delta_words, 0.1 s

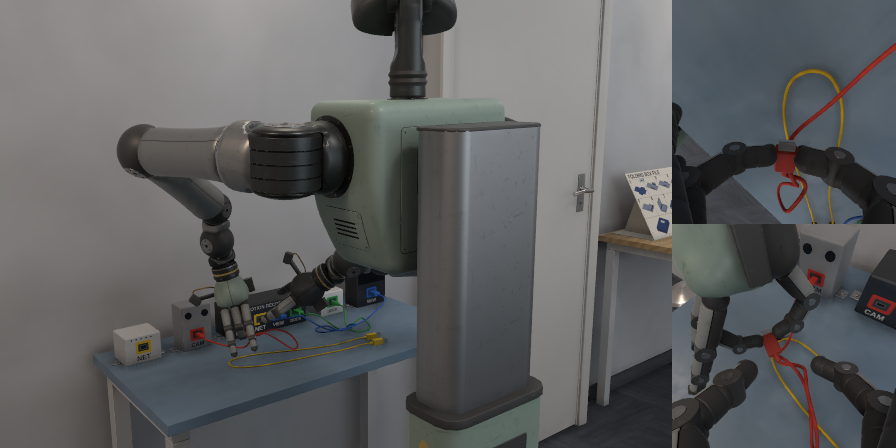R -158 514 1510, -79 59 18, 23 0 97, 43, tips 0 -31 145, 23 100 131, 0 30 146, -23 102 129. L -221 565 1504, 22 98 1, -13 2 99, 11, tips 0 17 128, 23 -85 142, 0 -12 130, -23 -89 140. Base. Camera 1423, 0 20 98, 100 1 0

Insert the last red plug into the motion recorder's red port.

R left 6 down 7 away 1 tipaway 0 open 1t500499500i500503497m500499500r500500500 L right 9 up 7 away 10 tipaway 1 cw 17 tipright 2 close 11t500491496i500504502m500515492r500500500 B500500500
